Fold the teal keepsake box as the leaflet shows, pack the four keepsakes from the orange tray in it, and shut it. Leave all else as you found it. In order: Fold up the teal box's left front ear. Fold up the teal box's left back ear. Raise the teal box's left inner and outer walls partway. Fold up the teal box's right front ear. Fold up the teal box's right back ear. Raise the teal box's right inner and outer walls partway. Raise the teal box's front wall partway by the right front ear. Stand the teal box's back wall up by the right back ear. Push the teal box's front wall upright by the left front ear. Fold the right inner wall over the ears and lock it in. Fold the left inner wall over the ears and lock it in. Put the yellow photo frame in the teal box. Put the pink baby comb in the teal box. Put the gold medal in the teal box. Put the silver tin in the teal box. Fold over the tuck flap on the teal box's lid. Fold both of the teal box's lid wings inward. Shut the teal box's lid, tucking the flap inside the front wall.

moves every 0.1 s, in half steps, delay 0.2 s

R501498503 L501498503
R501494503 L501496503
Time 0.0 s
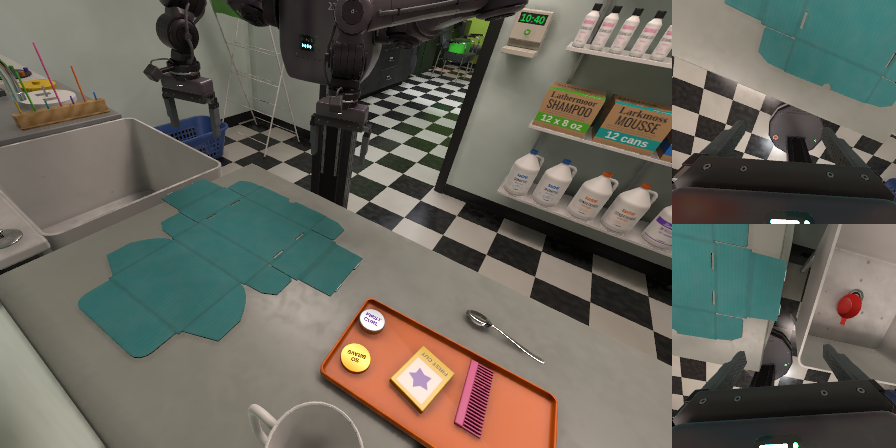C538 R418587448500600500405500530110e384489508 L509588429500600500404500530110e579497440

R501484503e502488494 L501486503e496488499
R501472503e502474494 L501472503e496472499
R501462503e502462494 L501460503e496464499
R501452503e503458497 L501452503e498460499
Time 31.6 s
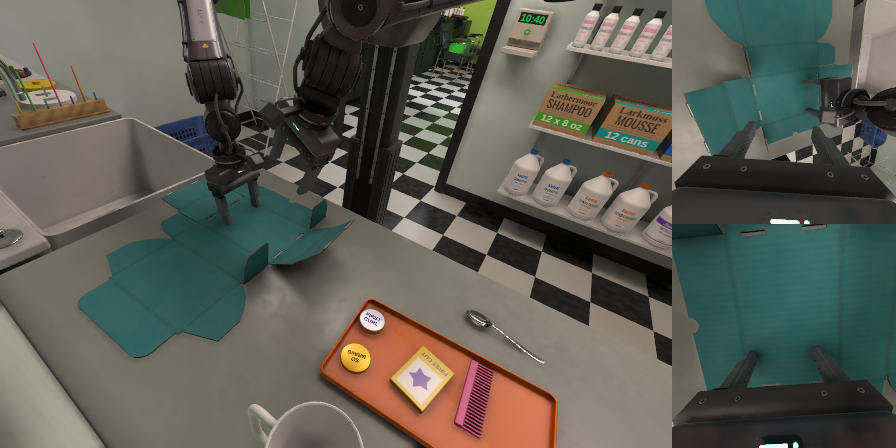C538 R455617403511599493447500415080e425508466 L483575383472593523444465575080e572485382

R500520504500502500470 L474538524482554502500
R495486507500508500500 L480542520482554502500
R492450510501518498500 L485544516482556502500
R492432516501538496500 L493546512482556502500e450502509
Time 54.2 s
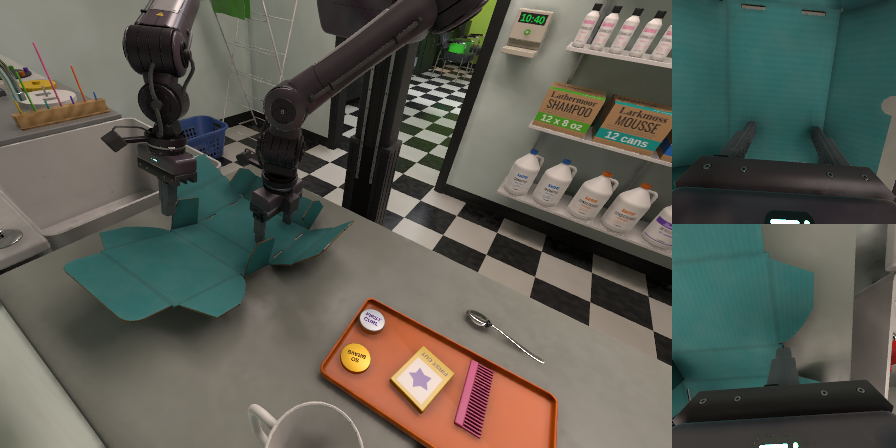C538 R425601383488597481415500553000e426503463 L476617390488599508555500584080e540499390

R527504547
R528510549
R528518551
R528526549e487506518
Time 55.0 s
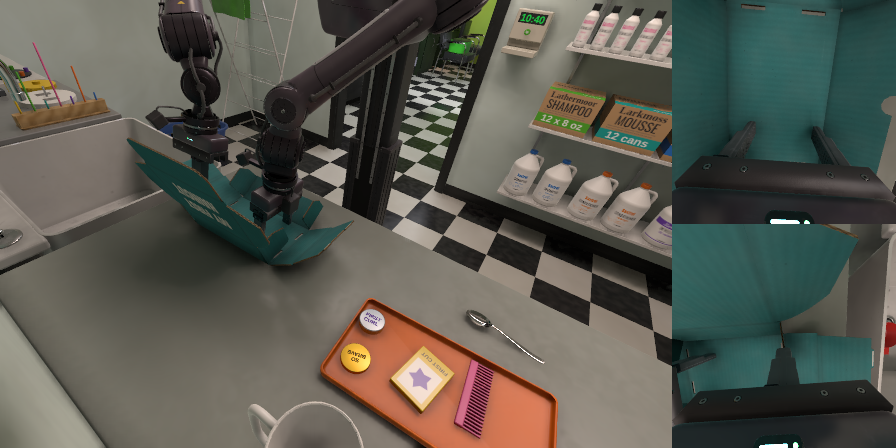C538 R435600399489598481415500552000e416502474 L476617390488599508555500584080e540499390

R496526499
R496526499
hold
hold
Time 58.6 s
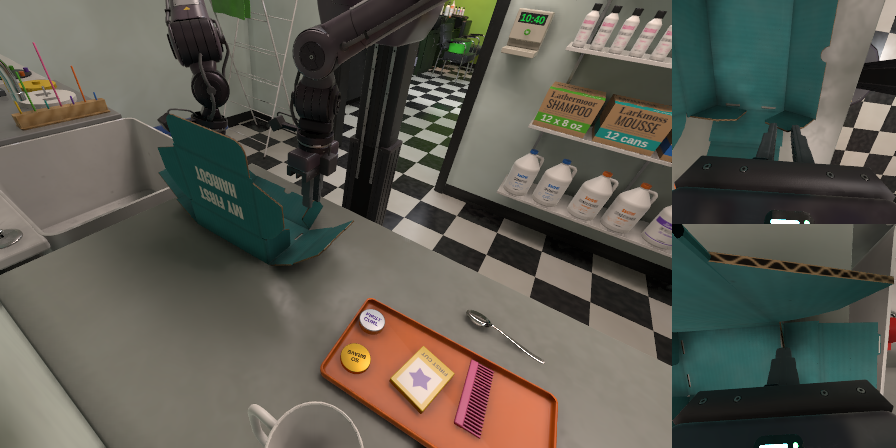C538 R438601403489598481415500552000e415503476 L495598393500600500554500584019e555485383

L482520474
L483524477
L486524480
L488526481
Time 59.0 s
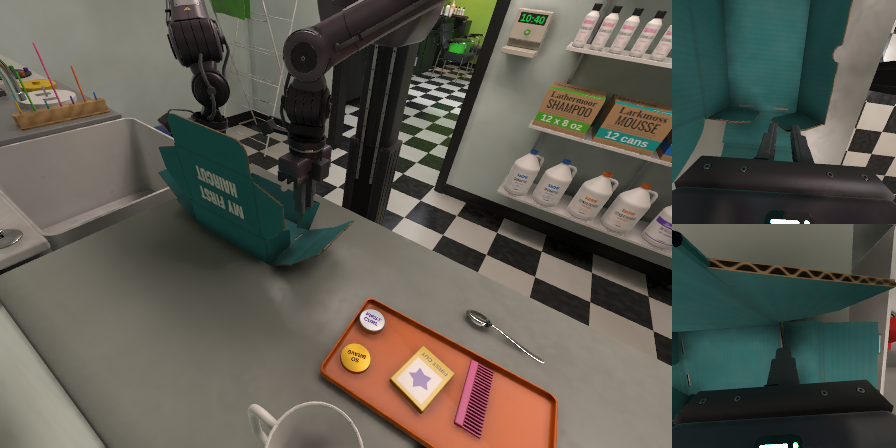C538 R438601402489598482415500552000e415503476 L491599387500600500554500584019e552486384

L488528481
L487530482
L489532483
L492530488
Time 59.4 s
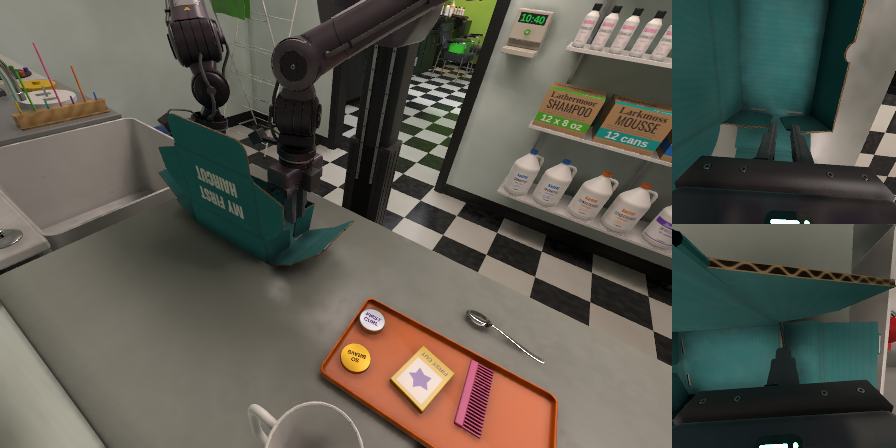C538 R438601402489598482415500552000e415503476 L487602381500600500554500584018e548489385

L497522497
L499520497
hold
hold
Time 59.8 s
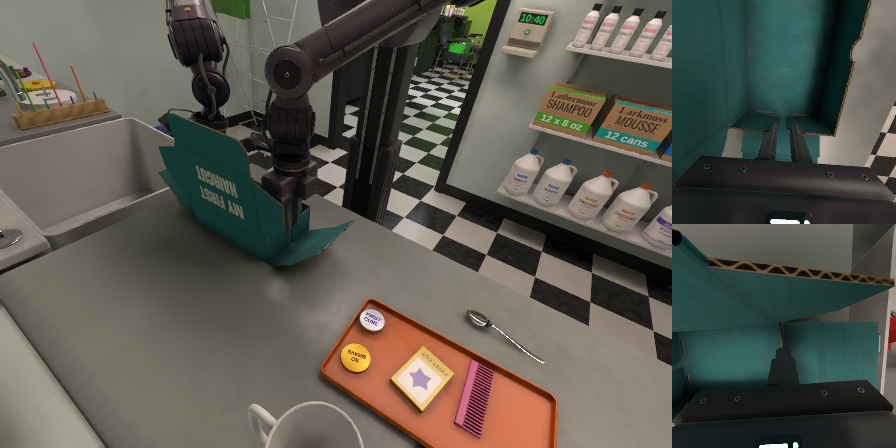C538 R438601403489598481415500552000e415503476 L486603380500600500554500584017e546491386

R497470501498500499540
R494430504494502500540e476462523 L501520498500500500510
R475416514485504499540
R457432533480504497540
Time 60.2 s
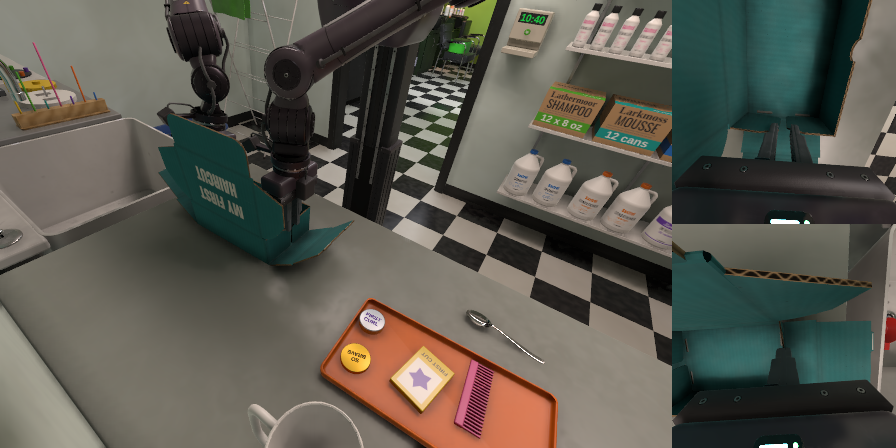C538 R437594403489597479415502553002e413499478 L486603379500600501554499584017e546490386

R438462545477502498540 L500520500
R424488553477502498529
R421502556477504498500e475494627
R421502556475504497500e488490626
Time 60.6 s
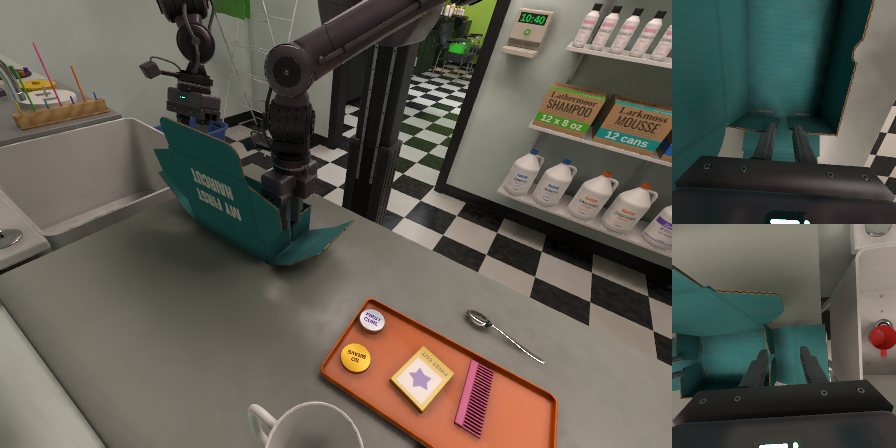C538 R425584412490592463416512553059e403495502 L486603379500600500553500585024e546490386

R421502556475504497500
R426510555477504500500
R446536541477502500500
R470564523477502498500
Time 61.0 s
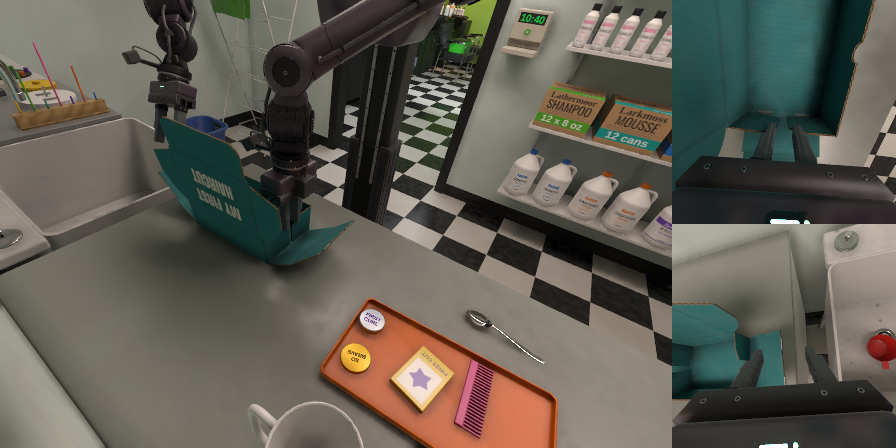C538 R407585425489584447418523553060e402493529 L486603380500600500553500585024e546490386

R497582501
R518586487496502500500
R519554484e499526463
R509520493500500500500e498504482
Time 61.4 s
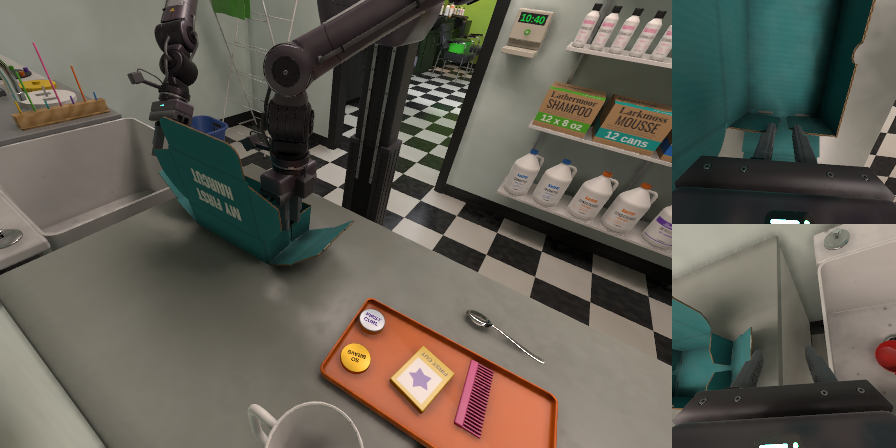C538 R405601427490578439419529551060e403500529 L486603380500600500553500585024e546490386

hold
hold
R514486486505500504500
R530470473509500510500
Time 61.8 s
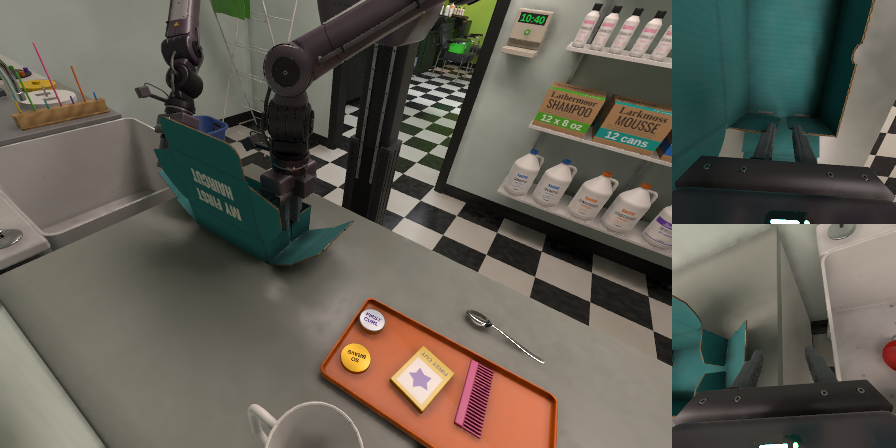C538 R406603427489578438419529551060e403500527 L486603380500600500553500585024e546490386

R538458467508500512500
R542454469507500511500
R547458466502500501500
R552468464495500490500
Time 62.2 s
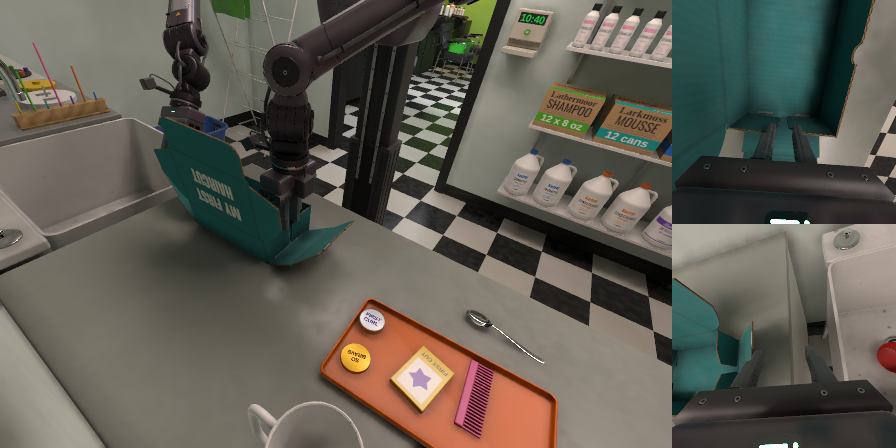C538 R413595422483580443417520552060e402499523 L486603380500600500553500585024e546490386

R555478463492500486500
R557486462492500486500e499504474
R563494458490500486500
R569502453490500486500
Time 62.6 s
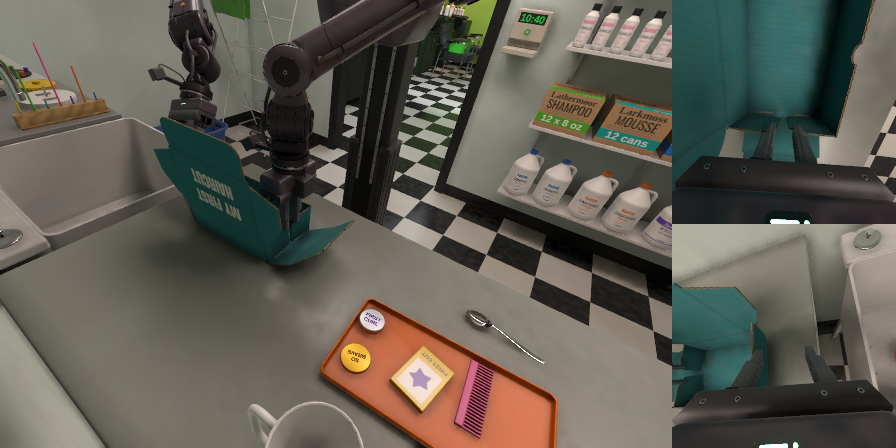C538 R424589414490578439420530551060e402500518 L486603380500600500553500585024e546490386

R565518458493500489500
R555530463
R543542471503500503500e514528447
R532548478507498509495e515522444
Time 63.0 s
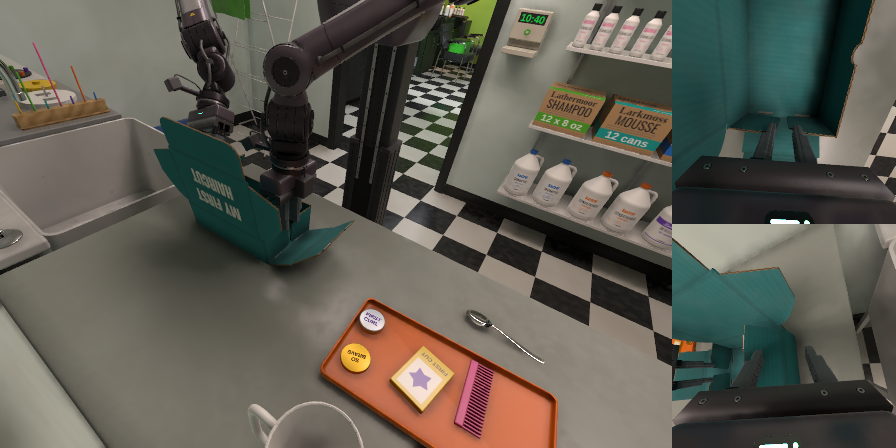C538 R438592405496576435422539550059e404506509 L486603380500600500554500584024e546490386

R520546486511498515500
R511538493514500520485
R503536499514500520500
R498536499513498518491
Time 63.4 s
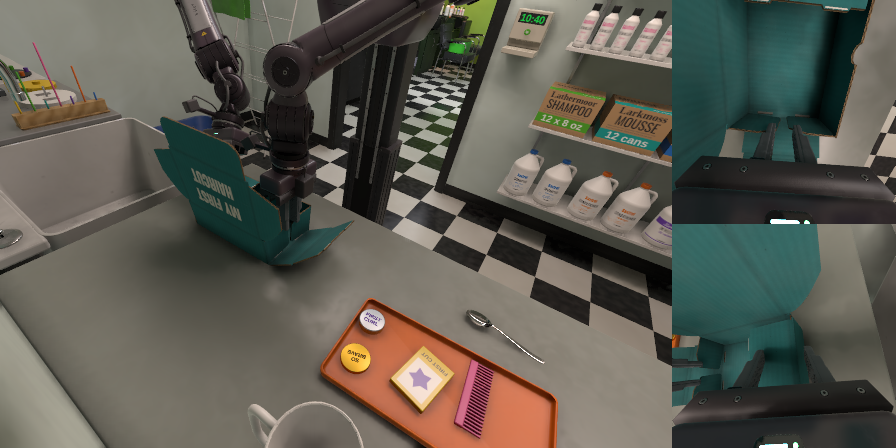C538 R443601402487579440419526552045e408510498 L486603380500600500554500584024e546490386

R493534497511498515500
R491534495511500515490
R485534490513500518493
R486532486511498517500
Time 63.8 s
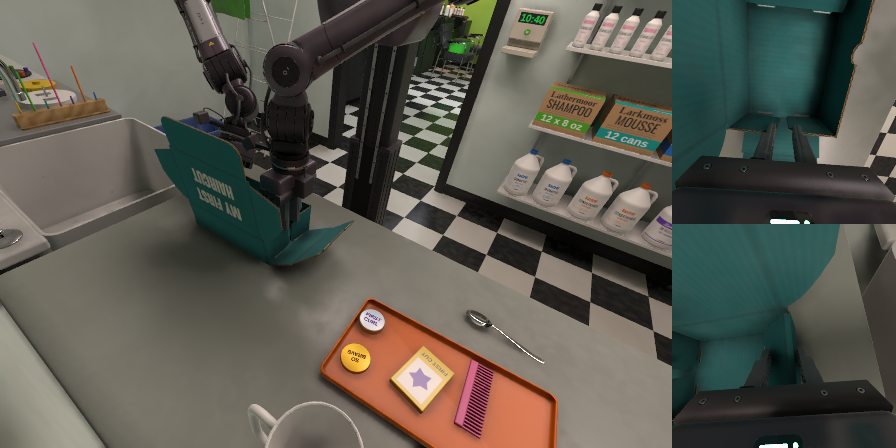C538 R441607403477581447416511554028e411514492 L486603380500600500554500584023e546490386

R482522491510500514500e518506470
R482512497510500512500
R488502498505500508500
hold
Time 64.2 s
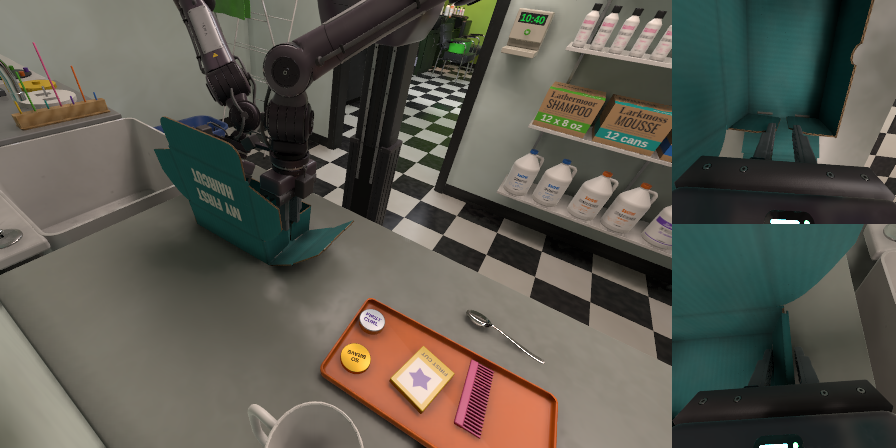C538 R438612401468582453415497553030e415516485 L486603380500600500554500584024e546490386

hold
R498500499500500500470
hold
hold
hold
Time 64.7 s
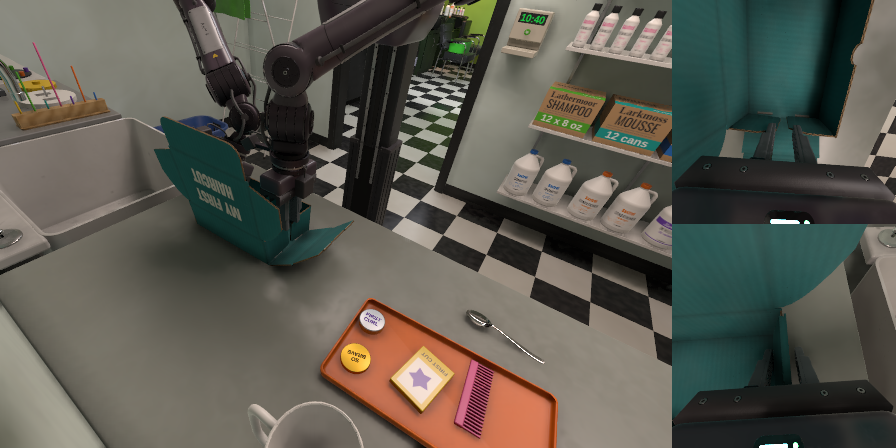C538 R437612401467582453416496553030e415516485 L486603380500600500554500584024e546490386

hold
hold
hold
hold
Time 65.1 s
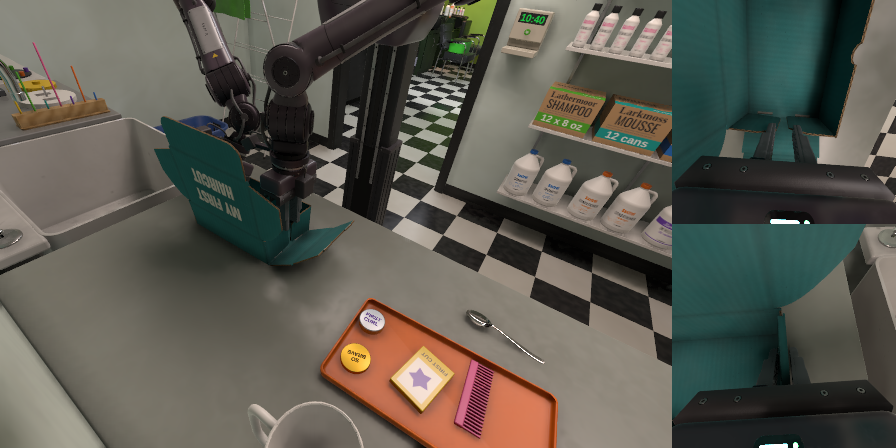C538 R437612401467582453415496553009e415515485 L486603380500600500554500584024e546490386

R500504500503502503500
hold
hold
R498510499
R496514500
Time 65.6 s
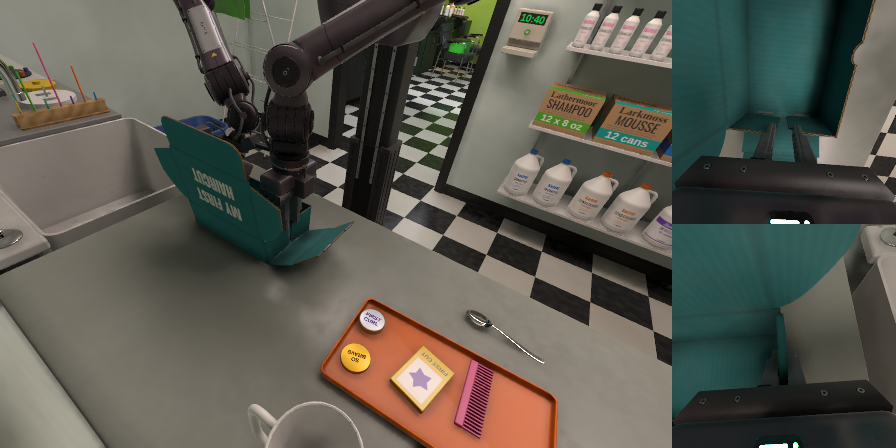C538 R437612401468582452415498553008e414515486 L486603380500600500554500584024e546490386

R495516502
R492518503504502506510
R492518503504502506504
hold
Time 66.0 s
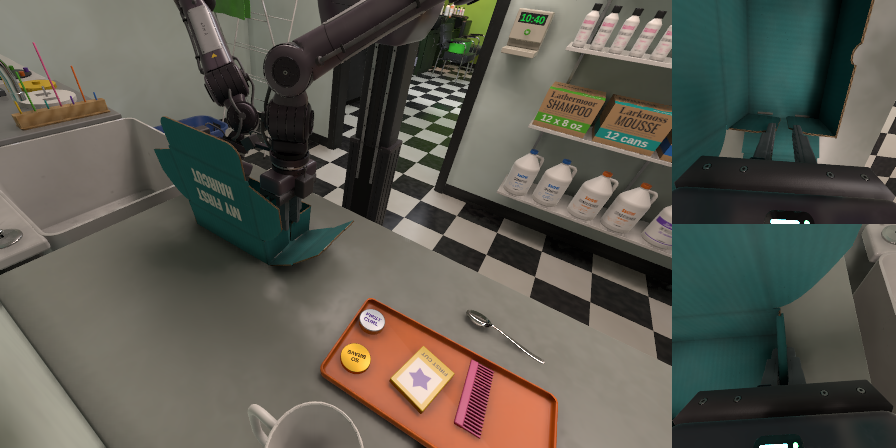C538 R437612401469582452415499553008e414515486 L485603380499600500554500584024e546490386

hold
hold
R494512500
R491514501
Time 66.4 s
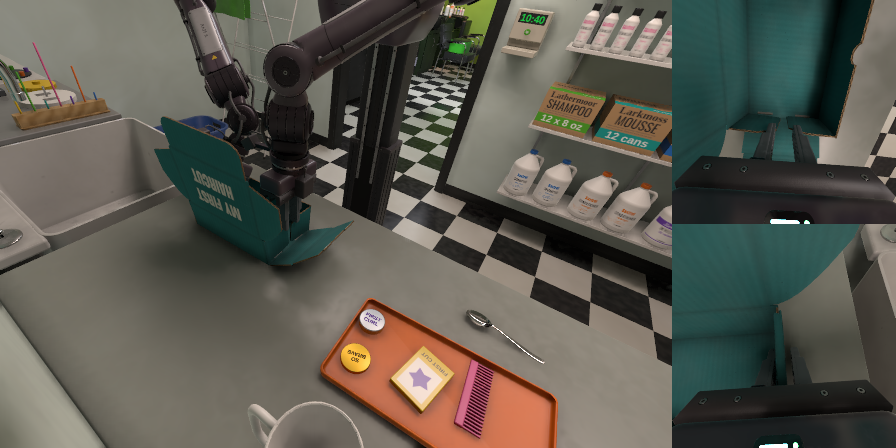C538 R437614401468582453415497553013e415516485 L485603380500600500554500584024e546490386

R490518503
R491522501
R494526500
R494530498
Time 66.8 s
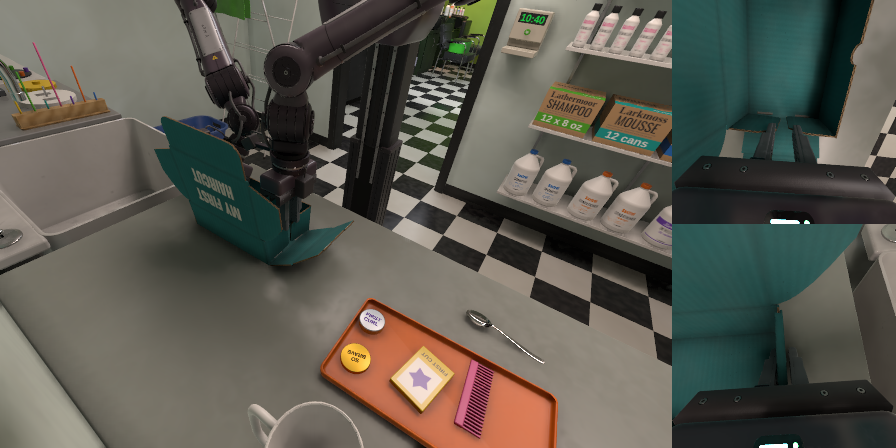C538 R437614401468582453415497553013e415516485 L486603380499600500554500584024e546490386

R497532497
R500534496
L503524497501500498500
hold
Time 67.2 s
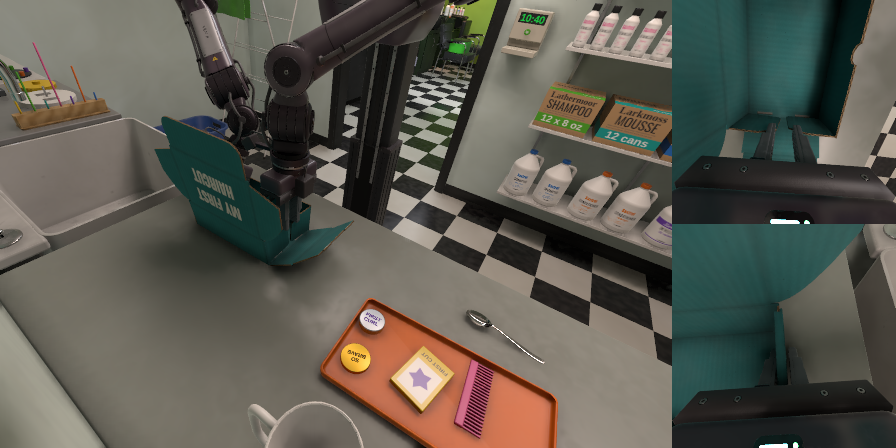C538 R437615402469583454415497553013e416517485 L486603380499600500554501584023e545490386

hold
hold
L503484497501492503537
L504444495503482508500
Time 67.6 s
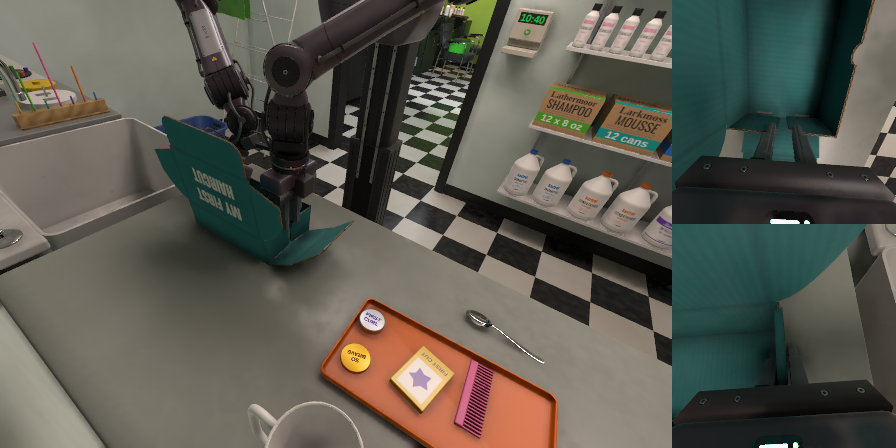C538 R437615402469584455415497553013e416517485 L486603380500600500553500584023e545490386

L507426492504464517500e572462478
Re514512486 L516430487506450524500e593468480
L531448475507446526500
L544466463507444526500
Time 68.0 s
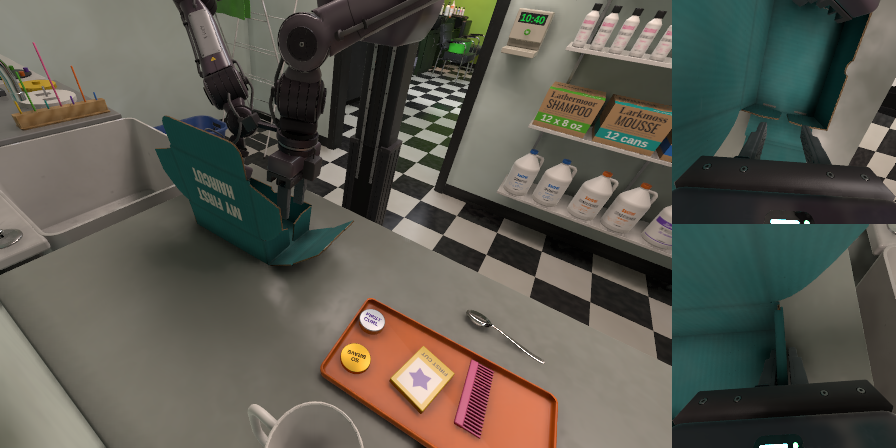C538 R437615402469584455415497553013e416517485 L488589379488599501530503595060e560484382

L552486458507444526500
L556498455505446526500
L556502455505446526500
L554502454507444526500
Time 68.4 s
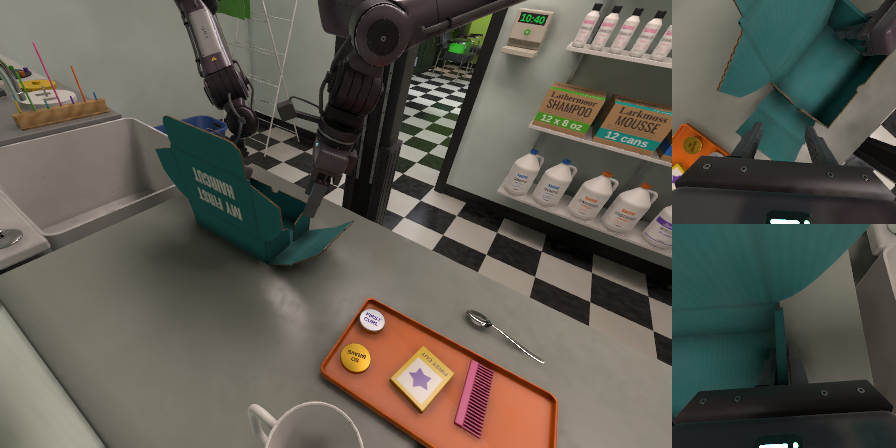C538 R437615402469584455415497553012e415517485 L499584370469595496487500599060e587486383

L556502455507444526500e588508533
L556502455507444526500e580504537
L554504454505444526500e571514540
L552512458506446524500e560516538
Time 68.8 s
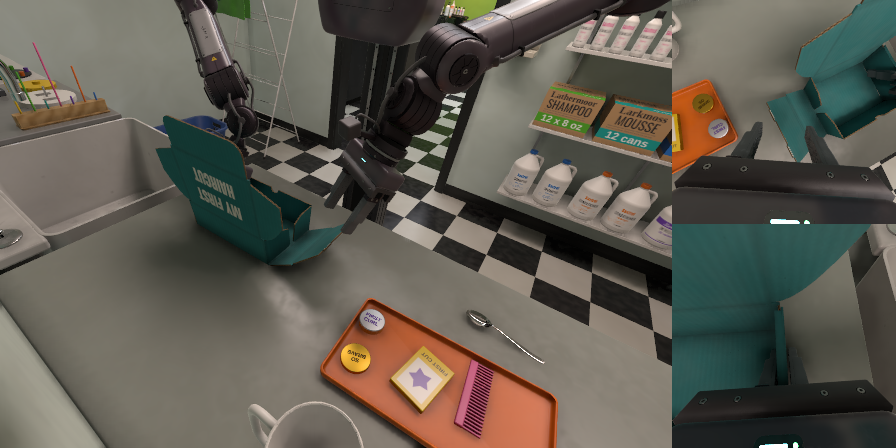C538 R437615402469584455415497553012e416517485 L512584360455588483447489584060e606489391

L538532467505446526500e539520528
L519556479506448524500e511528511
L494578498503468514500e478534490
L477588510500490504500e458540480
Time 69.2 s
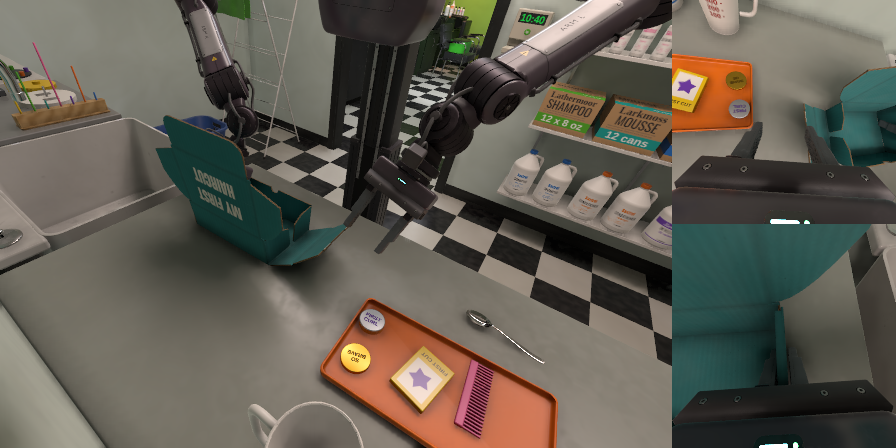C538 R437615402469584455415497553012e415517485 L520591354449580467421473555060e615493396

L479560511e469528486
Le486506492
hold
L498502499500500500500
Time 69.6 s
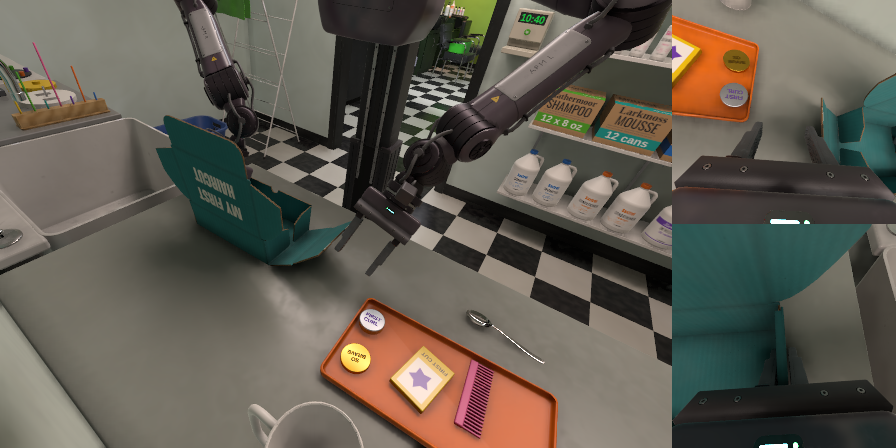C538 R437615402469584455415497553012e416517485 L517603355449579464419471551060e609499393

hold
hold
L485488505497500497500
L470472512495500492500
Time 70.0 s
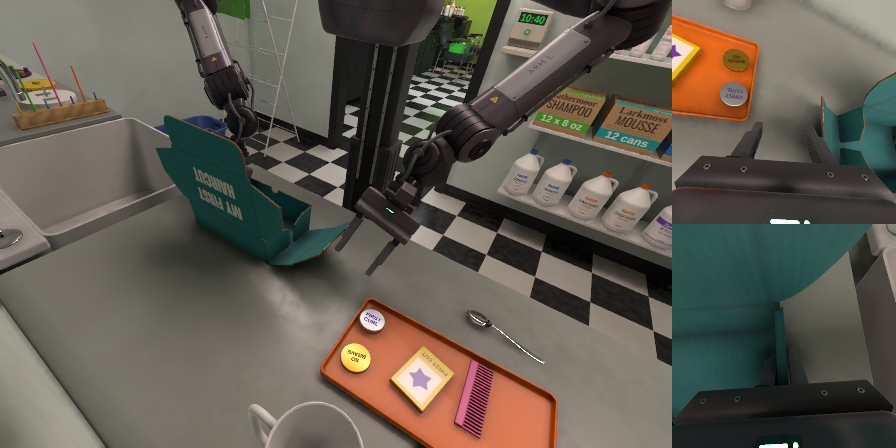C538 R437615402469584455415497553012e416517485 L517603356449578464419471551060e609499393

L461460519492500488500
L457456524492500486500
L451460528499500497500
L445470533507500509500
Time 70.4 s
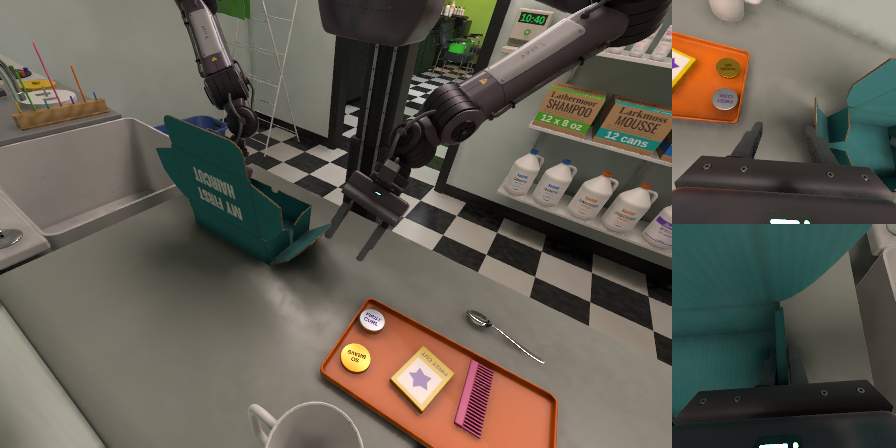C538 R437615402469584455415497553012e416517485 L510594360455580460417480552060e605497391

L442480534510500514500
L443486532510500514500e476506491
L440496535510500514500e468508488
L434504539510500514500e462516488
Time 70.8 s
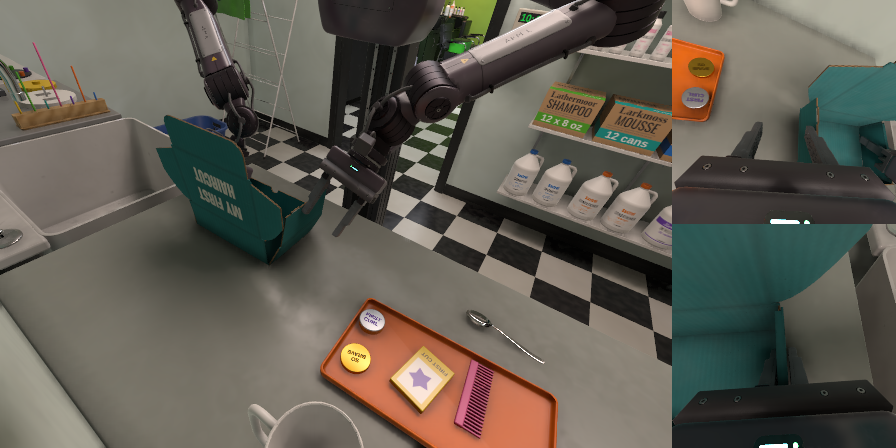C538 R437615402469584455415497553012e416517485 L498589367448578464419470551060e601498389

L439518537507500509500
L447530531505502504500
L458542525499502497500
L468548518495500492494
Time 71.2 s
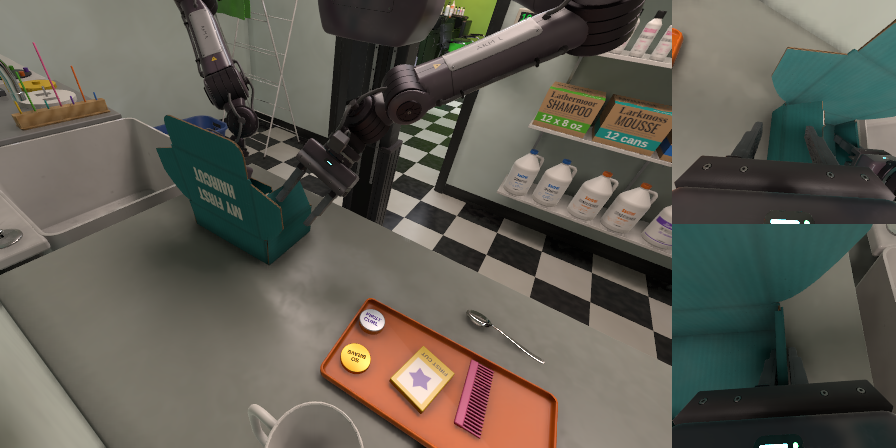C538 R437615402469584455415497553012e416517485 L485592375443576468422461549060e592503387

L481548512491500484500
L490542505487502478485e444514496
L497536501488502481500e451510499
L501532496489500483488
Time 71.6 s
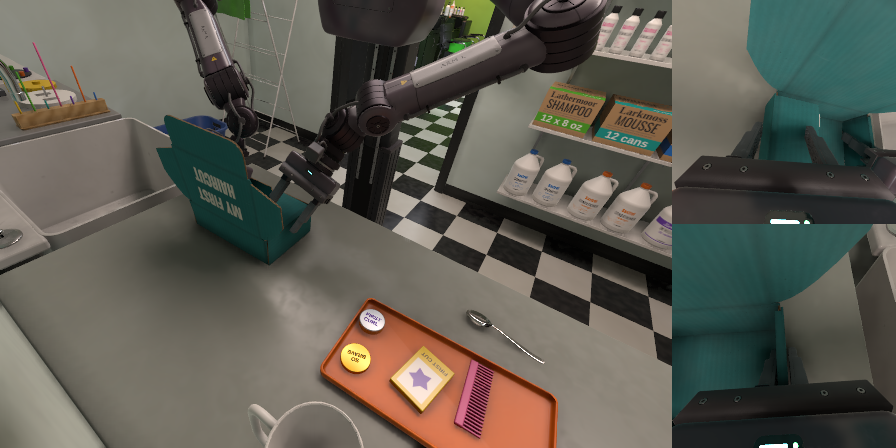C538 R437615402469584455415497553012e416517485 L480602378451579463419474552048e580508386

L501534492491500484500
L497534490493500485490
L496536481492500482493
L493534478490500481490
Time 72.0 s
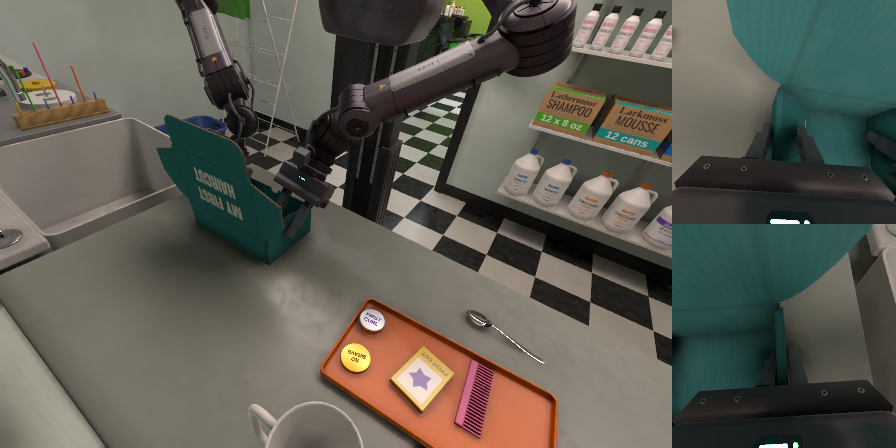C538 R437615402469584455415497553012e416517485 L482607377461581456416489553028e573511386

L498526478491500484500
L503514480492500488500
L506504485496500494500
L506502489499500497476
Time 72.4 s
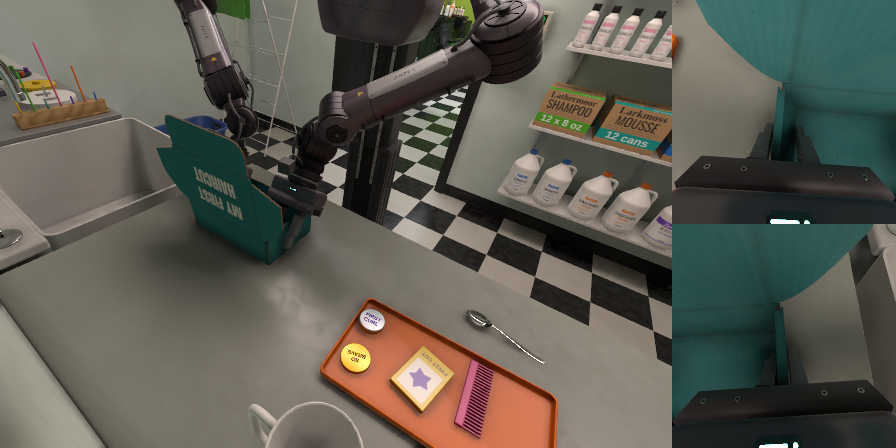C538 R438615401469584455415497553012e416517485 L480612374471582450415502553024e565514388

Le492496499
hold
hold
L498510499
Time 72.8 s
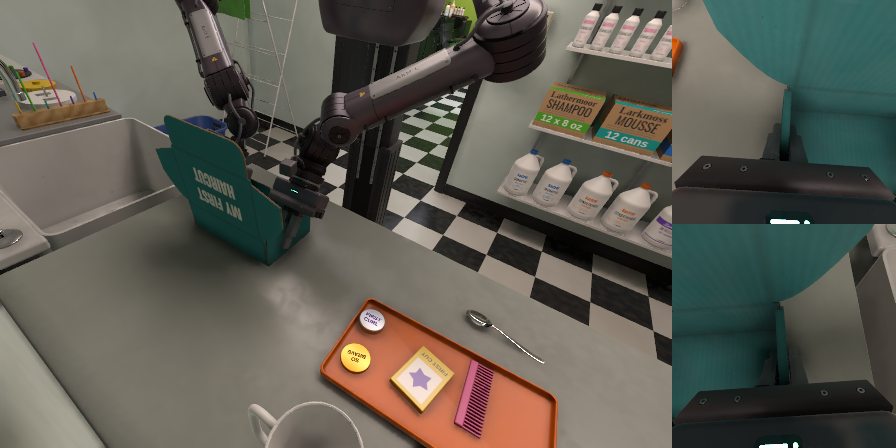C538 R437615401469584456415496553012e416517485 L482612372470581450416502554009e566513387

L501516498
L503520497
L503524497498498495510
L504524495498498495504
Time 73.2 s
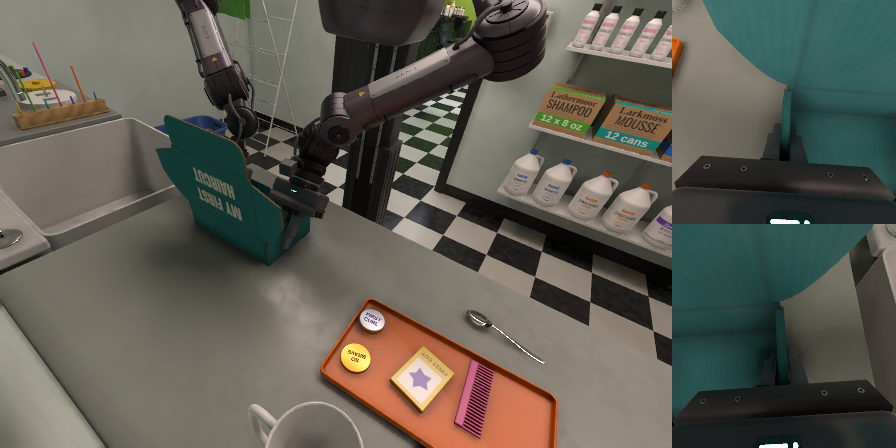C538 R437615401469584455415496553012e416517484 L482612372470581450416502554009e566513387

hold
hold
L501522496
hold
L502508494
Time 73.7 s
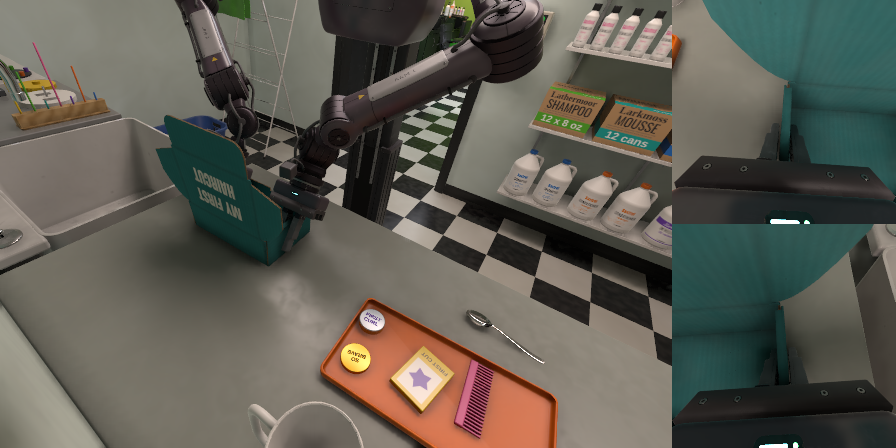C538 R437615401469584456415496553012e416517484 L482614373471582450416503554013e565514388

L503510493
L505512491
L505516491
L505522493
L502526494
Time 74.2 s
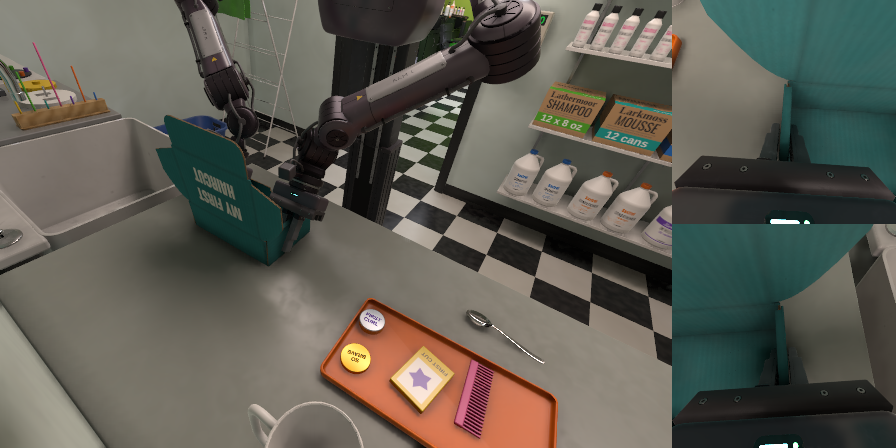C538 R437615401469584456415496553012e416517484 L482614373472582450416503554013e565514388

L500528496
L500530496
L497532497
L497532497
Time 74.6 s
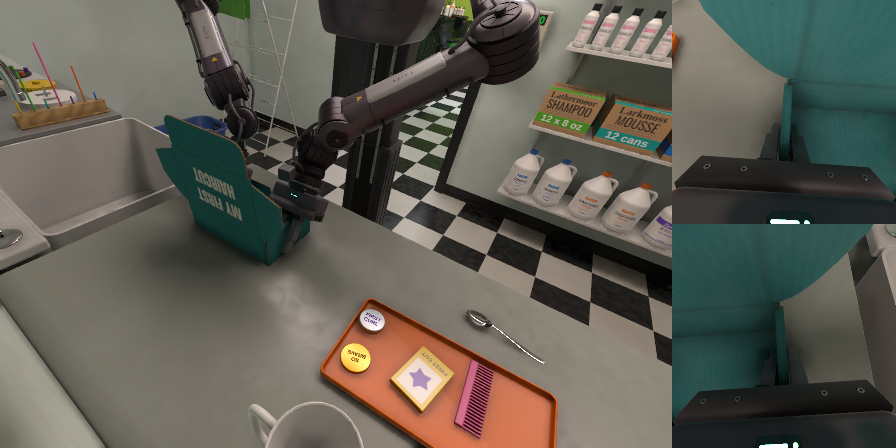C538 R437615401468584456415496553012e416517484 L482615373472583451416503554013e565515388

hold
hold
R498516499 L496518494
R498502499 L496504494
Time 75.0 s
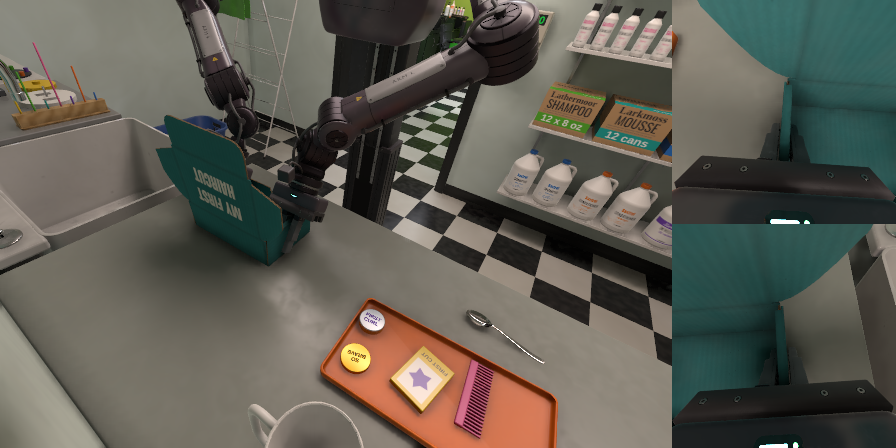C538 R437615401468584456415496553012e416517484 L482615373472583452416503554013e565515388

R498490499 L496492494e497492497
R498480499494500504494 L496482494493498502494
R500482500 L500484500
hold
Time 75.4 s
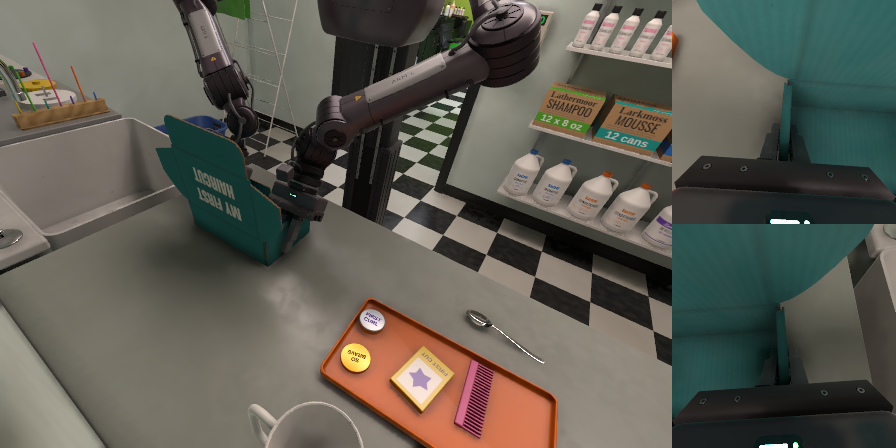C538 R437614401468583455416496553013e415517486 L481614372473583452416503554013e565514387

R504496506
hold
hold
R502496501501500503497 L503500499497498497500
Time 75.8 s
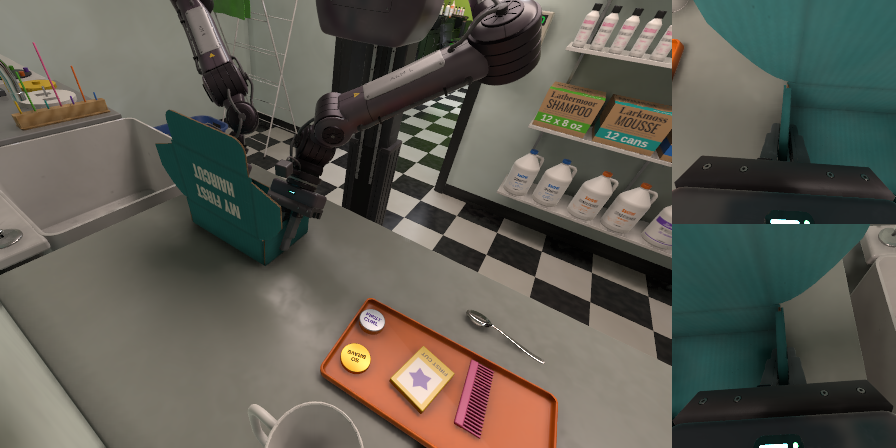C538 R437612401467582453415497553009e414516487 L481612373471582451416502554010e566513387

R502484501e502494490 L503488499
R502474501e498490493 L503476499495498496497
R501480503 L503480499496498494497
L502494501
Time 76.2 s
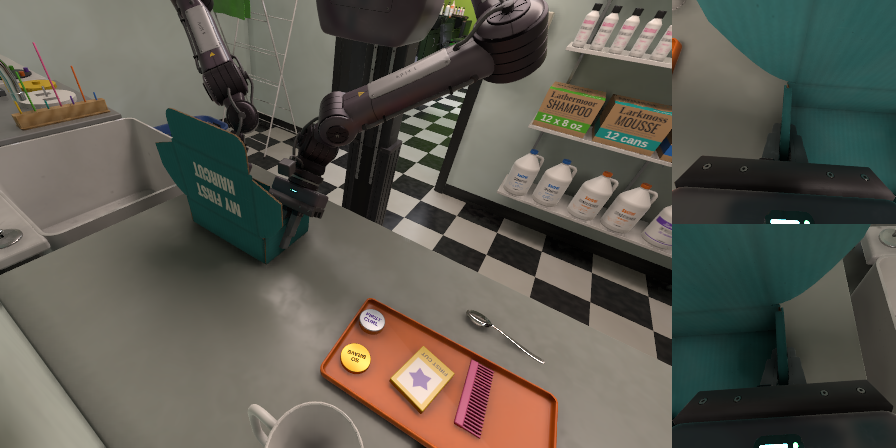C538 R437610400468582453415497553009e414514486 L481610372470582451416501554009e568512386

R501498503
hold
B500501499
B498508491
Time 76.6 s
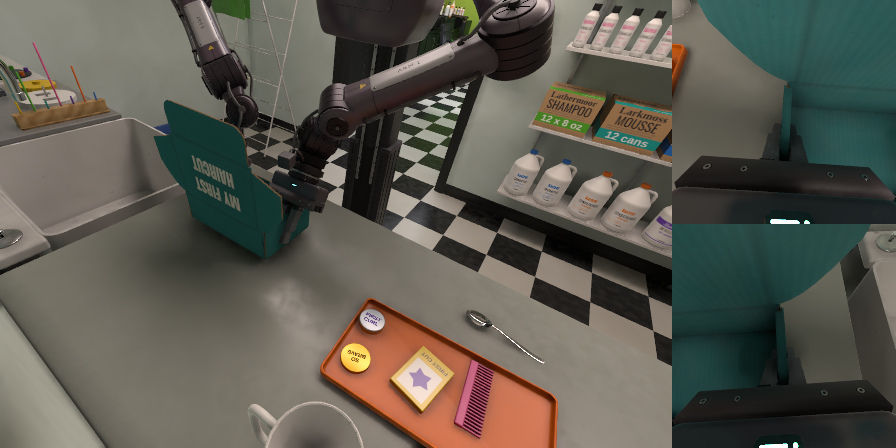C538 R437608401468582453415497553009e413514487 L481608372470582451416502554009e568511386

B495521475
B493535459
B491545448
B490549443
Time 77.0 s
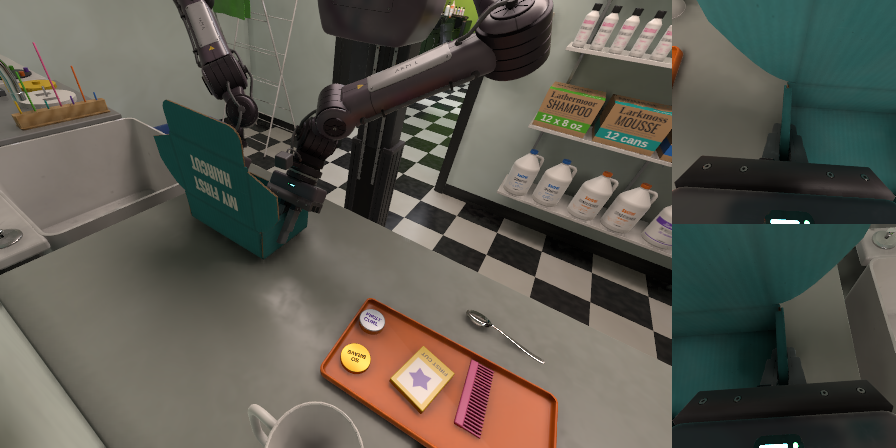C538 R436609404466582455418498557009e421514492 L479608374468582453419502558009e568511381

B490549444
B491542451
L496502500495498496500 B494531464
B497516480
